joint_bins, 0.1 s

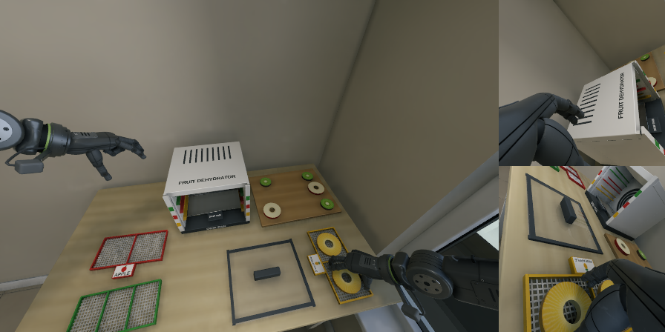R joints -18 98 -33 127 74 -9 -18, 299 -300 27, 0 0 -100, 60 80 0, 81, tips 13 -11 103, 20 89 104, 5 90 105, -8 34 55, -18 33 50. L joints 93 83 -79 111 111 -56 -21, 482 296 322, 14 -15 -98, -68 70 -21, 77, tips 13 6 104, 20 -84 105, 5 -84 105, -8 -33 55, -18 -33 50. Torso joints 821. Base. Camera 136 -4 618, 74 -3 -67, -4 -100 0

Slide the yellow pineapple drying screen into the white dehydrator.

159 126 104 137 89 117 177 255 128 128 128 128 128 128 128 128 128 128 128 128 128 128 128 128 128 128 128 128 128 128 243 128 128 128 128 128 128 128 128 128 128 128 128 128 128 128 128 128 128 128
